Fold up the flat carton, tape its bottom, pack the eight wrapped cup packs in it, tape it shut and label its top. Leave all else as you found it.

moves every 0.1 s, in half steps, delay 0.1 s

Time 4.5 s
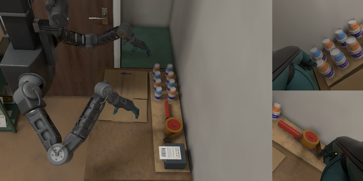C549 R496794462500600500600500500096t515488623i521606624m504606625r487607622e424787396 L516803584500600500400500501096t515512623i521394624m504394625r487393622e428808621

hold
Rt507504501i500503499m500501500
Rt537527501i501509496m500509499r500504499
Rt558557487i503525486m500522495r499513495
Rt551582467i505530479m500539482r497528485
Rt511588453i505530475m500536479r496531480
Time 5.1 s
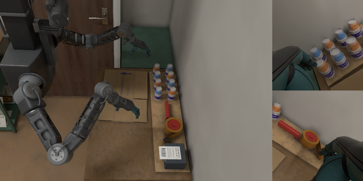C549 R496794462500600500600500500089t551511624i522615620m504616624r487611620e424787396 L516803584500600500400500501096t515512623i521394624m504394625r487393622e428808621

Rt486563463i503516485r496522484
Ri501508491m501509491r498512489
Rt486512493
Rt492505498i500503496
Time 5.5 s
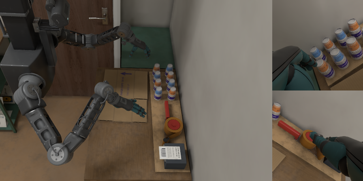C549 R496794462500600500600500500032t563599577i526641600m504652604r483643600e424787396 L516803584500600500400500501096t515512623i521394624m504394625r487393622e428808621

Lt507496501i500497499m500499500
Rt498501500 Lt537474501i501491496m500491499r500496499
Rt499500500 Lt558443487i503475486m500478495r499487495
Rt501500500 Lt551418467i505470479m500461483r497472485
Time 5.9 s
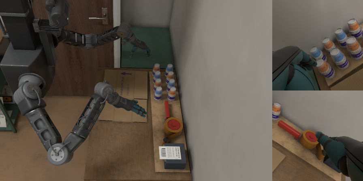C549 R496794462500600500600500500028t556604575i526641600m505653602r483645598e424787396 L516803584500600500400500501096t519510624i521393624m504393625r487393622e428808621

Lt511411453i505470475m500464479r496469480
Rt500500499 Lt486437463i503484485r496478484
Rt499500500 Li501492491m501491491r498489489
Lt486489495r499496495
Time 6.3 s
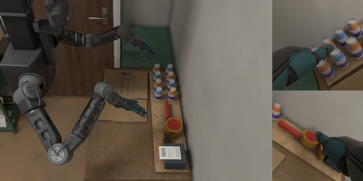C549 R496794462500600500600500500028t556604574i526641600m505653602r483645598e424787396 L516803584500600500400500501038t571409581i526360602m504350606r484359602e428808621

Lt492495499i500497496
R500496500 L500496500m500499499
R500488500e500488500 L500488500e500488500
R500476500e500474500 L500476500t499499499e500474500
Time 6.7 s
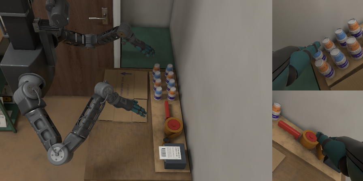C549 R496794462500600500600500500028t555604575i526641600m505653602r483645598e424787396 L516802584500600500400500501029t557397575i526359601m505347602r483356598e428808621

R500462500e500462500 L500462500t500499499e498462500
R500454500e502456500 L500454500t500499499e502456500
R500446500e504454503 L500446500e506452499
R500450500e504454501 L500450500t501500500e504454501
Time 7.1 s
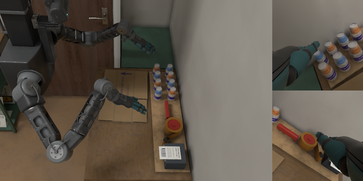C549 R496786462500600500600500500028t555604575i526641600m505653602r483645598e424781396 L516795584500600500400500501028t556396574i526359600m505346602r483356598e428801621

R500454500e502458500 L500454500e502456500
R500462500e500460500 L500462500e498460500
R500460500e500458500 L500460500t499500500e498458500
R500458500e500456500 L500458500e500456500
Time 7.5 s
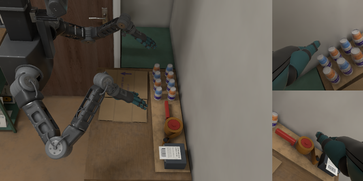C549 R496778462500600500600500500028t555604575i526641600m505653602r483645598e424772396 L516787584500600500400500501029t558397574i526359600m505346602r483356598e429792621

R500458500e500456500 L500456500t498499500e500456500
R500458500e500458500 L500458500e500458500
R500456500e500458500 L500458500e500458500
R500456500e500458500 L500458500t499500500e500458500
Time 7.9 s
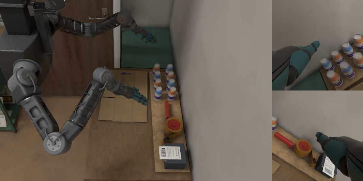C549 R496768462500600500600500500028t555604575i526641600m505653602r483645598e424763396 L516777584500600500400500501028t556396574i526359600m505346602r483356598e429783621

R500458500e500458500 L500458500e500458500
R500460500e498458500 L500460500e500460500
R500460500e498458500 L500460500e498460500
R500458500e500456500 L500458500e500456500
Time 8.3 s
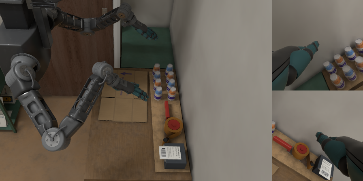C549 R496759462500600500600500500028t555604575i526641600m505653602r483645598e424754396 L516768584500600500400500501028t555396574i526359600m505346602r483356598e429775621

R500458500e500458500 L500458500e500456500
R500464500e496460499 L500464500e496460499
R500476500e494468499 L500476500e494468499
R500490500e496482497 L500490500
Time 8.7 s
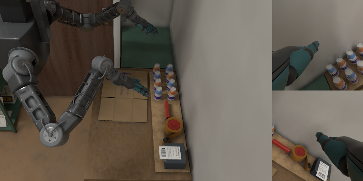C549 R496751462500600500600500500028t555604575i526641600m505653602r483645598e424746396 L516760584500600500400500501028t555396574i526359600m505346602r483356598e428766621

hold
hold
L500496500
hold
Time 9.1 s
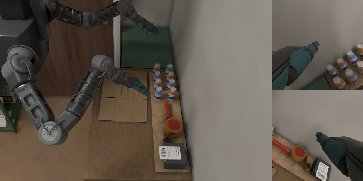C549 R496750462500600500600500500029t555604575i526641600m505653602r483645598e424743396 L516759584500600500400500501028t555396574i526359600m505346602r483356598e428764621

R497502504 L498502500500502500500
R478530529501498504500 L486524496500512500500
R453566560503496508500 L471552490500524500500
R438588582503494510500 L458570486500530500500
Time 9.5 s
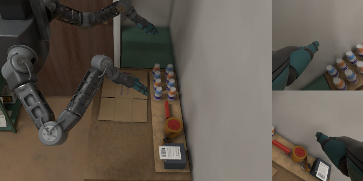C549 R495752464499600500600501500029t555604575i526641600m505653602r483645598e424744397 L516760584500600500400500504028t555396574i526359600m505346602r483356598e426765621

R435590584503496510500 L458574486500532500500
R437588584503496510500 L460572486500532500500
R437590584504494511500 L460572486500532500500
R435590584504494511500 L460572486500534500500
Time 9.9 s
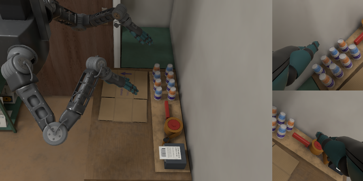C549 R482770480492600502600508504029t555604575i526641600m505653602r483645598e423754403 L507775581500600500403500526028t555396574i526359600m505346602r483356598e414771625

R436590582503494510500 L460572486500534500500
R435588584503496510500 L460572486500532500500
R435586584504496511500 L460572486500532500500
R433580587504494511500 L460572484500532500500
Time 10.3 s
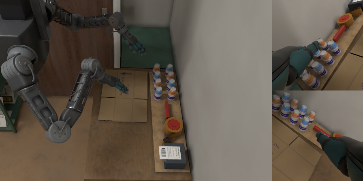C549 R469788498484599504599515508029t555604575i526641600m505653602r483645598e422765412 L499790578500600500412500548028t555396574i526359600m505346602r483356598e403773629

R432574591504494513500e493542560 L460572484500532500500
R430566595504494513500 L460572486500532500500
R427562597504494513500 L459572488500532500500
R423558598504494513500 L460574486500532502500
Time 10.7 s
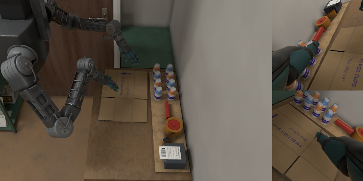C549 R455803516476597506596523512029t555604575i526641600m505653602r483645598e420774424 L491805575501600500425500566028t555396574i526359600m505346602r483356598e394774631

R423556600504494513500 L460572486500532502500
R425554600504494513500 L462572486500532500500
R425554600504494513500e483526578 L460572486498532500500
R423554600504494513500 L460574486498532500500
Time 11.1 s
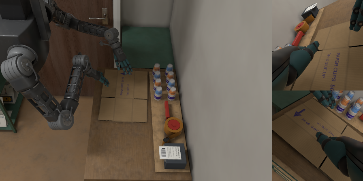C549 R439815537467594507593532517029t555604575i526642600m505653602r483645598e417782441 L483820572500600500442500582028t555396574i526359600m505346602r483356598e390774632

R428550595504494511500 L462570486500532500500
R450534564 L473546490500522500500
R478514525502498502500
hold
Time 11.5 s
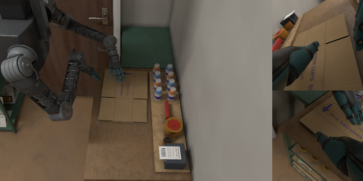C549 R425824555459591508590538521029t555604575i526642600m505653602r483645598e412786456 L475833570500600500460500592028t555396574i526359600m505346602r483356598e388774632

Ri500501499
hold
L500500500
R502514498i500501498 L500516498
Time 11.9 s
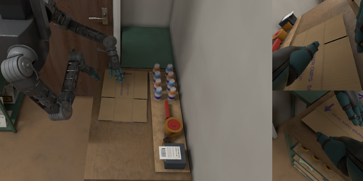C549 R425825555459591508590538522029t555604575i526642599m505653602r483645598e412786456 L475833570500600500461500592028t555396574i526359600m505346602r483356598e388774632

R507544497 L498546498
R507564495 L496564499
R507562495i500500499 L494562499
R506546499e499500496 L498548500
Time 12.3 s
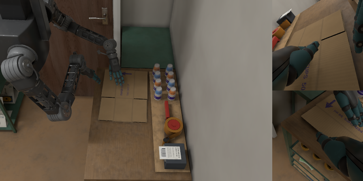C549 R426832555459591508590538522028t555604575i526641601m505653602r483645598e411787455 L475841570500600500461500592028t555396574i526359600m505346602r483356598e388776630

R504536499i500501499 L500536500
R504524499i501504495 L500524500
hold
hold
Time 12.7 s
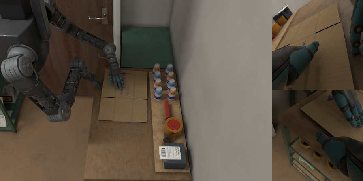C549 R427840555459591508590538522028t555604575i526640601m505653602r483645598e410787454 L475848569500600499461501592029t555396574i526358600m505346601r483356598e388778627

R500500500 Li501498497m500502502
hold
R500504500m499500501 L500506500i501498496
R500508500 L500510500m500502503
R498510500 L498512500i501497495
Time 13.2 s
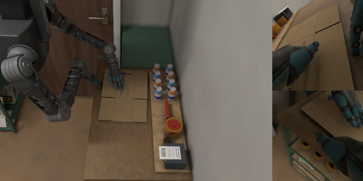C549 R427840555459591509590538522028t555604575i526640601m505653602r483645598e410787454 L475849570501600499461502592029t555396574i527358599m505345600r483356598e387778627

R498510498500498502500 Li500498495m499503504
Rm500500501
Rm501500500 L498508498m499505506
Li500500501
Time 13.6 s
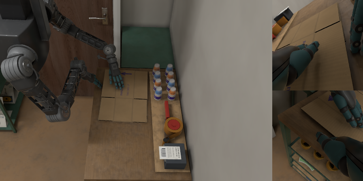C549 R427841555461592509590537522029t555604575i526640601m504654601r483645598e410787454 L475849570502600498461503592030t555396574i527356596m505344599r482355597e387778627

R506502499m500499501 L496508499i500500502m499506506
R521494497m500498502 L494510499m499506507
R527494498500500502500m500500499 L492510499m499506507
R516502498499500492500m500501498 L490510501m499507508
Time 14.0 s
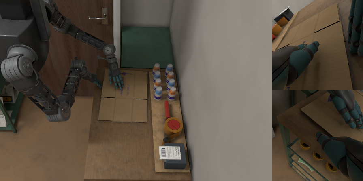C549 R428840555461592509590536522027t555604575i526640601m505652604r483645598e411787454 L474850569502600497461503592031t555396574i527356596m504344599r482355597e387778627

R502510498499500482500r499501499 L488510500i500501501m500508509
R498514498499500476500m499503495r499504495 L488510500
R500518498500500474500m499504494r498504494 L490510503m503510510
R500520498498500469500r498505493 L490510503m503510511
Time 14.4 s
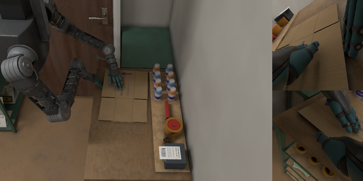C549 R430842555470595508594527522026t555604575i526640601m505649607r484642602e410787454 L474850569502600497460504592031t555396574i526356596m501344598r482355597e386778627

R502522500499500465500m499505493r498505494e494502501 L490510503m504510511r501501501
R504522501499500464500m499505492r497504495e493502503 L490510503i501501502m505509510e499504496
R506522499499500464500m499506490e493504505 L490510503m506510511r501501502
R510520499501500466500m499507488r497505494 L488510502m506511512
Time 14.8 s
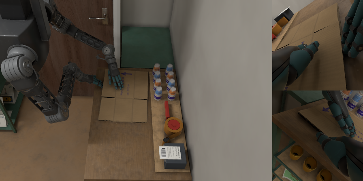C549 R430846555489599507597510523026t555604575i526640601m505649607r484641601e408788454 L473850569502600497460504591031t555396574i526356596m501344598r482355597e385778627

R516520500501502468500m499508488 Lm507511512
R518520501501502468500m499509487r497505495 L488510502m507512513r501501501
R523516491500502474500m498511485 Lm508512513r501501502
R534504477500500484500m498510485 Lm508513513
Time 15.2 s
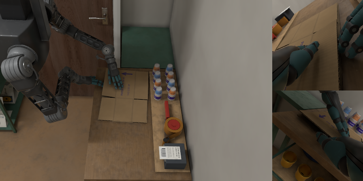C549 R432851555511599507597488522027t555604575i526640601m505651602r483643598e406789456 L473850569502600497459504591031t555396574i526356597m501344599r482355597e385779627

R541494451501502496500m497506493r498503496 L492512501i501502501m509514514r500500501
R540488419501502506500m495505494r501500501e526484421 L494512501m509514514
R530494407499504518500m494504497r502498502e523478408 L498512502507504505500t499500500i502502501m507514514
R517508424500504528500r502497504e519480428 L502510502t499500501i502503502m506514514r500500499
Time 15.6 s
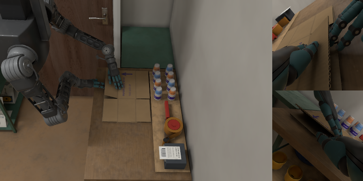C549 R437852547518598507595481523029t555604575i526640601m510654598r480648594e408787448 L473850569502600496459504591030t555396574i526355595m505345600r483356599e385779627

R506512460502504529500m493504496r501498502 L503492510t501500501
R500506484501502518500i500503496m493502498 L502460529i500501500m503513513r499500499
R501506490 L502444555512502504500i499499500r499497496
Ri497501498m496500501 L505452579516502502500t501500500m500509507
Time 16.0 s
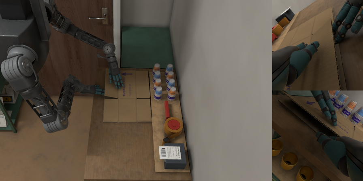C549 R438853537503600507597495523032t555604575i529643598m504658596r483647595e410785438 L474846571501600498460503592025t556396575i528358597m511353609r483358602e386777629

Rm498499501r499497504 L505472592516500502500t500500499m496498498r500497496
Ri497501498m499498502r499497504 L502484597516500502500t500500499m494491492r500497496
Ri496501498m500499501r498496504 L502488599516500500500t497499500m495489490
Ri496501497m501497504 L502490599516500500500t493498501m497492492
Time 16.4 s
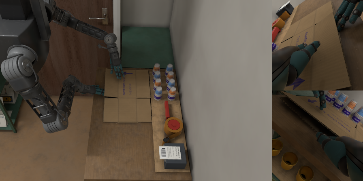C549 R438853537503600508597495523032t555604575i528643598m501658596r483647595e410785438 L475839590500600508460493591025t557397574i527357597m507356612r483358601e385770638

Ri497501497m501496505r498496505 L502490597516500500500t496498501m499495494
Ri497500497m502496505 L502490599516500500500t501500500
Ri498501496m502497504r498496505 L501498591516500500500m500498498
Ri499499498r497495505 L501514575514500500500
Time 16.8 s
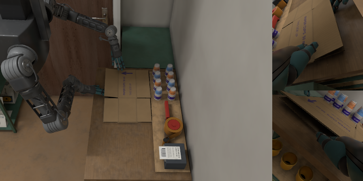C549 R438853537504600507597495523032t555604575i526644597m502657597r483646596e410785438 L475837610500598519460483590028t554395575i527357597m504348603r483358601e384762644

Ri501500499m502497504 L501534551510500499500t502501500
Ri502501501m502496505 L501548522t501500500
Rm502495506r496495505 L500544502
Ri501500502m502495507 L499526494
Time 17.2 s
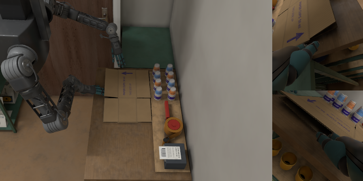C549 R439853536504600507597495523032t555604575i525644595m503657597r484646596e410785438 L476843622501597526460476589029t556396574i527357597m504347602r483358601e385761645

Rm502494507r495495505 Lt501500500
Rm502493508r495495505 Lt499500500
Rm502492508
Rm502493508r496495505
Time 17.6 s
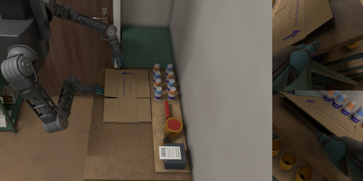C549 R439853536504600507597494522031t555604575i526644596m504656599r483645597e410785438 L476846622501597526460477589029t556396574i527357597m504346601r483358601e385763644

Rm502492508r496495505 Lm500501501
R497512495m502492509r496495505
L499500490500498500500
R495512495m502492509r496495506 L498498471500492500500m500501501
Rm502491510 L500498460500490500500
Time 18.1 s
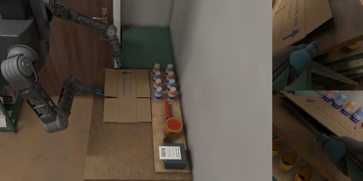C549 R439853537505600507597494522031t555604575i526644597m504655599r482644598e410785438 L476846621501597525460477589029t555396574i527357597m504347602r483358601e385763644

Rm502490510r496496505 L500500460
Rr496496504 L502496474496498501500
Rm502490511 L500488488488498500500
Rr496498502 L499480492476500499500
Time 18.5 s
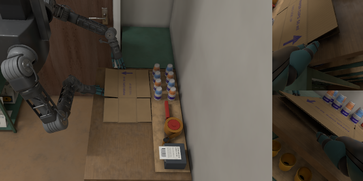C549 R439853536505600507597493522031t555604575i526644597m504655600r482644598e410785438 L476845614500597525456478587028t555396574i526359599m504347602r483358601e385765642

Rm503490511r496497503 L499476492468500499500m500499499
L500470486462500498500
Rr497495504 L501464476460500498500i502496496
Rr497496504 L502450462466500497500
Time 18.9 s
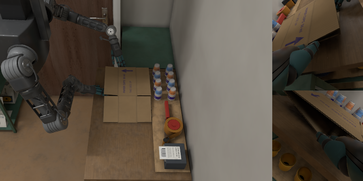C549 R439853536505600507597493522031t555604575i526644597m504655600r482644598e410785438 L476841612500600505455496589028t556396574i526359600m504347602r483358601e383764643

R495514495r497497503 L502432444i502496495
Rm503489511 L502422430i501496495
Rr497497503 L504424420i501495494
L503432411
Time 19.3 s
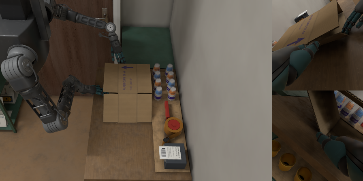C549 R439853536505600507597493522031t555604575i526644597m504655600r482644598e410785438 L476828601501600490455509589029t555396574i527358598m504346602r483358601e382763643

Rm503488512 L504442402
Rr497497502 L505454398e523522481
Rr497498502 L506466392i501497496
Rm502487512 L504480389
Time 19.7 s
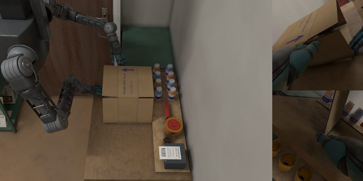C549 R439853536506600507597493522031t555604575i526644597m504654601r482644598e410785438 L477816583500600491455508589030t556396574i527356596m504346602r483358601e385764642

Rr498497503 L504494389
Rr498498502 L503510393i500498497
Rm502487513 L503522399498500500500
Rm502486513r499498502 L501532411i500501500
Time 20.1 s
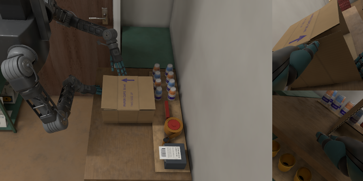C549 R439853536506600507597493522030t555604575i526644597m505654601r481644598e410785438 L478814560501600490455509589031t555396574i527354594m504347602r483358601e392772634

Ri501499500m501486513r499499502 L501536425i500503503
L500534443i500503504m501499499
Ri502501499m501486514r499499501 L499524464
Ri502501499m500485514r499496503 L497506490m502499499
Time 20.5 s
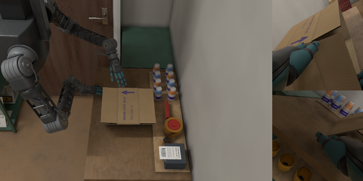C549 R439853536506600507597493522030t555604575i526643598m506654601r482645598e410785438 L478819546501599490455509589030t555396574i527355595m503347602r483358601e396779624

L497482518
Ri501501498m499485514r499499501 L498464544
Ri501501499r499499501 L495456564e486474540
Ri500501499m499485514 L493460574
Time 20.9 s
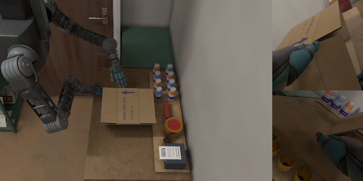C549 R440853536506600508597493522030t555604575i527643597m505654601r481644598e410785438 L478818547501599490455510589030t556396574i527357597m505346601r483358601e395777626

Rr500499501 L495466578
L496474580
Rm499485515r501499501 L495482578m499501500
R498504488499496508500 L494488572
